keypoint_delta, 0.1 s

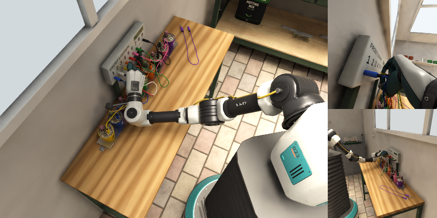R -160 865 713, -24 35 90, 23 -89 41, 0, tips 15 36 106, 18 56 109, 7 45 63, -11 44 55, -22 42 50. Base. Camera 1064, -1 86 51, 100 1 0

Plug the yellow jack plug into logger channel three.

R498501498500497500500497500t506525483i506476480m500499499r500500500l500500500 B500500500
